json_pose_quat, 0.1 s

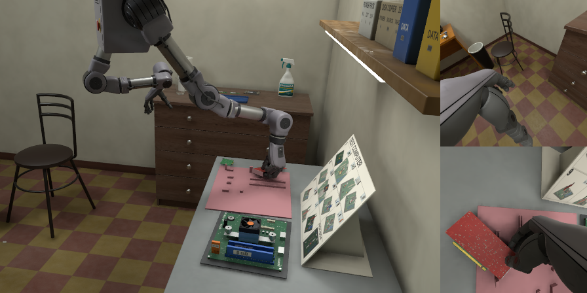R 502 -265 36, -34 51 -79, 23 -77 -60, 16, tips 15 31 125, 22 63 126, 5 62 125, -11 40 66, -27 38 60. L 219 359 139, 39 3 -92, 69 -67 27, 96, tips 15 12 123, 26 -105 124, 5 -106 125, -16 -106 122, -40 -102 103. Base. Camera -223 -1499 713, 36 85 -38, 93 -37 4
{"right": {"position": [0.502, -0.265, 0.036], "rotation": [0.297, -0.931, -0.166, 0.131], "gripper": 0.016, "thumb": [0.015, 0.031, 0.125], "index": [0.022, 0.063, 0.126], "middle": [0.005, 0.062, 0.125], "ring": [-0.011, 0.040, 0.066], "little": [-0.027, 0.038, 0.060]}, "left": {"position": [0.219, 0.359, 0.139], "rotation": [0.068, 0.895, 0.401, 0.185], "gripper": 0.096, "thumb": [0.015, 0.012, 0.123], "index": [0.026, -0.105, 0.124], "middle": [0.005, -0.106, 0.125], "ring": [-0.016, -0.106, 0.122], "little": [-0.040, -0.102, 0.103]}, "base": [0.000, 0.000, 0.000]}

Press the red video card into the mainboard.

{"right": {"position": [0.500, -0.260, 0.035], "rotation": [0.310, -0.927, -0.164, 0.130], "thumb": [0.015, 0.031, 0.124], "little": [-0.027, 0.037, 0.060]}}
